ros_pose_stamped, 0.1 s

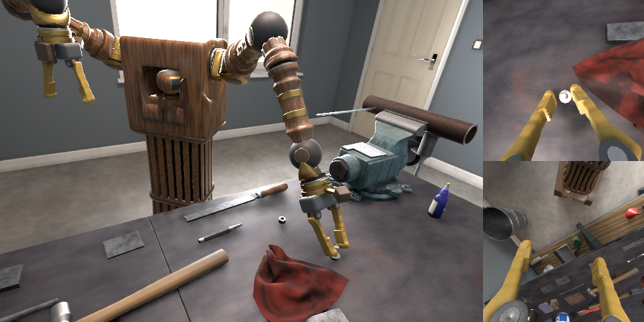R 468 -59 267, 0 0 -100, 0 100 0, 100. L 503 621 32, 36 47 -81, 79 -61 0, 26. Camera 1008 523 457, -87 -22 -45, -27 96 6
right_pose: {position: {x: 0.4676, y: -0.0585, z: 0.2670}, orientation: {x: 0.001, y: -1.000, z: 0.001, w: 0.001}}
right_gripper: {position: 0.1000}
left_pose: {position: {x: 0.5034, y: 0.6210, z: 0.0320}, orientation: {x: -0.853, y: -0.420, z: -0.278, w: 0.138}}
left_gripper: {position: 0.0260}

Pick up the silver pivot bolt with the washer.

right_pose: {position: {x: 0.4673, y: -0.0585, z: 0.2668}, orientation: {x: 0.000, y: -1.000, z: 0.001, w: 0.000}}
left_pose: {position: {x: 0.5034, y: 0.6214, z: 0.0318}, orientation: {x: -0.854, y: -0.419, z: -0.278, w: 0.137}}
left_gripper: {position: 0.0070}
